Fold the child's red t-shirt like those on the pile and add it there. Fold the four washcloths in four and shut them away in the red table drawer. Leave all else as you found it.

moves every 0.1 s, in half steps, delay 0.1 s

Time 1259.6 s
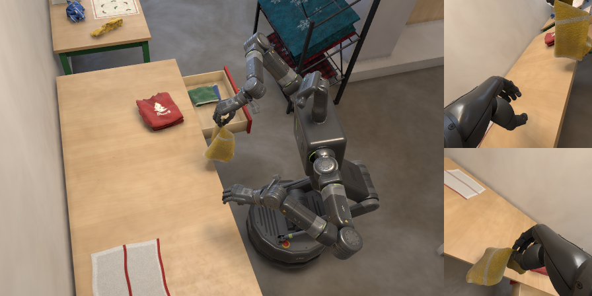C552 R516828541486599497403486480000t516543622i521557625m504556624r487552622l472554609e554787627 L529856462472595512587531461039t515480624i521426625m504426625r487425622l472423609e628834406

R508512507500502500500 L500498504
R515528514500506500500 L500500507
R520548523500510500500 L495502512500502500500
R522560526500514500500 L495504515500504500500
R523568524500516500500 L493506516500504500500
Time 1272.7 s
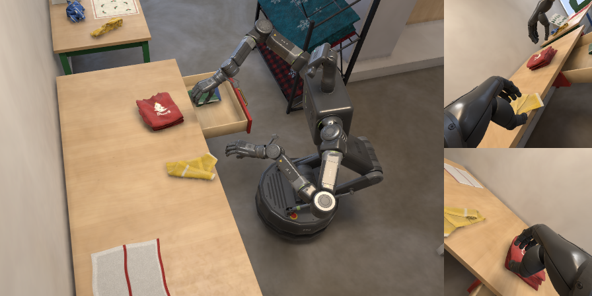C552 R491858602469593481420464452035t515522624i521572625m504572625r487573622l473575609e567811690 L532875537451586515580552470038t515479624i521427625m504426625r487427622l472424609e620852456

R512498497498492501500 L493536527508476525500t500499500i500501500m500502500r500501500l500501500
R512498497499492503500 L495536526508476525500t500496500i500502500m500502500
R511498498499492503500 L495538526505476525500t500502500i500500501e487586545
R510498497498490501500 L494540525503476526500i500499500
R508500498498488501500 L492542526502478527500t500502500i500500499
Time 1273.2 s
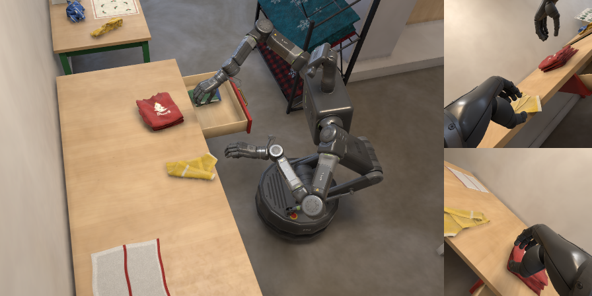C552 R494858601469592478424462447035t515522624i521572625m504572625r487573622l473575609e568811691 L530885543432573509572569490034t515477624i521428626m504428625r487427622l472425609e617872465

R508502498498486501500 L491544524500478528500i500501499
R511506498498486504500 L491544524500478528500l500501500
R511506498498486504500 L491546524500478528500t500495499i500502500m500501500
R511508498499488503500 L491546524499480526500t500499500i500500501e501560562
R508504498498490501500 L492540518499484522500t500496499i500501500
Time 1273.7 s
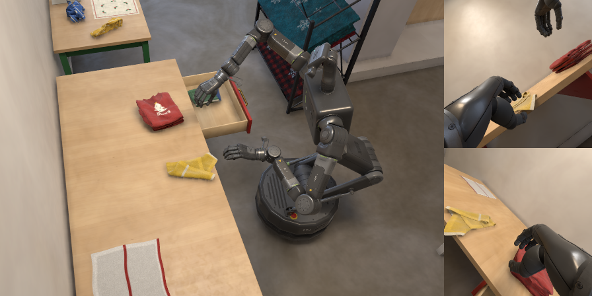C552 R496860601470592473431460439035t515522624i521572625m504572625r487573622l473575609e569813693 L526895549417555495555583503032t515476624i521429625m504428625r487428622l472426609e618892480

R507502496498492501500 L494528513498488517500t500502500i500499500
R503500498 L498514508
hold
R503498501
hold
hold
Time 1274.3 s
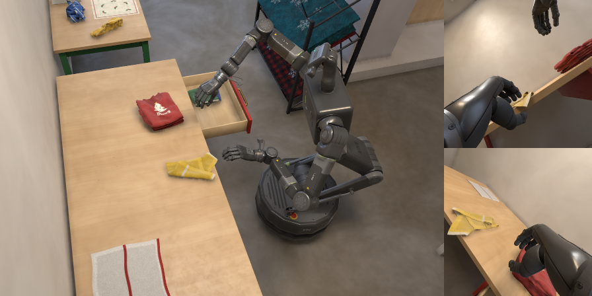C552 R496861600471591471434459437035t515522624i521572625m504572625r487573622l473575609e570813694 L525900551413547489547588505034t515477624i521429625m504429625r487428622l472426609e618899488

hold
hold
R503498498 L501498497
hold
L501498497
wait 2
L495502499500496504500m500499500
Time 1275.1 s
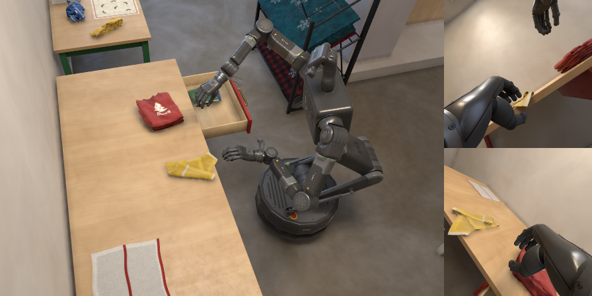C552 R497861600471591471434459437035t515522624i521572625m504572625r487573622l473575609e569813694 L525900551413547489547588505034t515477624i521429625m504429625r487428622l472426609e618899487

L488506495500492507500t500502500i500499500r500499500l501499500
L481508495500490507500
L481504495500490507500i500498500m500499500l500498500
L479502496500488507500i500499500
L478502494499490505500
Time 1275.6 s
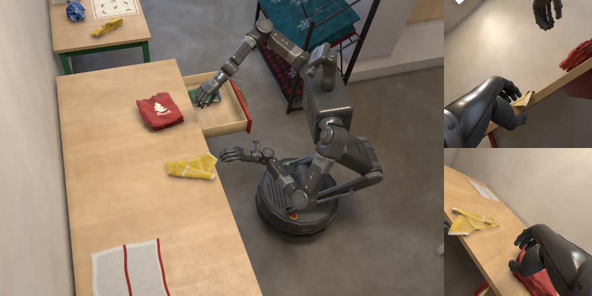C552 R497861600471591471434459437035t515522624i521572625m504572625r487573622l473575609e569813694 L521902549411543483542590508037t515479624i521427625m504427625r487427622l473424609e616901491

L473500493498494504500
L469500490
L466498490
L467496487
L472496488
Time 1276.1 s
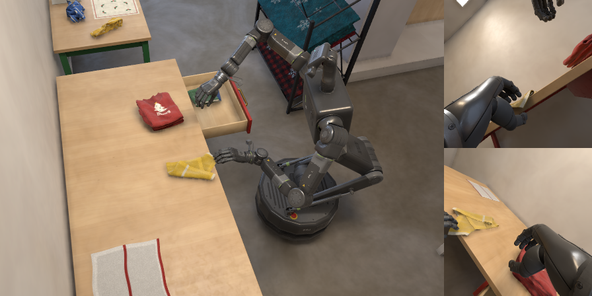C552 R497861600471591471434459437035t515522624i521572625m504572625r487573622l473575609e569813694 L512902547411541479540591509037t515479624i521427625m504427625r487427622l472424609e612901495

L480498493e484492500
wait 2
L502498499
Lt500498500i500502500m500502500r500502500l500502500
Li500501500m500501500l500503500
Lt501491499i500504500m500502500
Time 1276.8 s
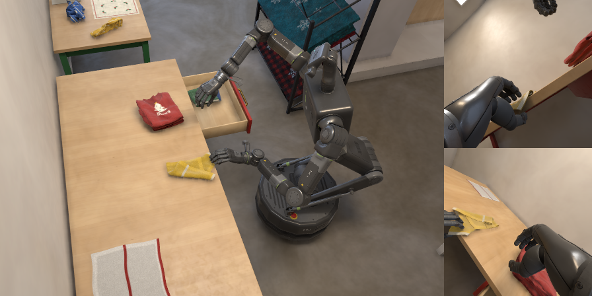C552 R497861600471591471434459437035t515522624i521572625m504572625r487573622l473575609e570813694 L510902546411541479540591509036t515478624i521428625m504428625r487428622l472425609e610900494

Lt500500501i500500501m499500500
Lt501493499i500504499m500503499
Lt500503501i499500500m500501500
L503496501t500499500i500503500m500502500r500503500l500503500
Li500501500m500499500
L504496500t500492498i500504499m500501499r500505500l500505500
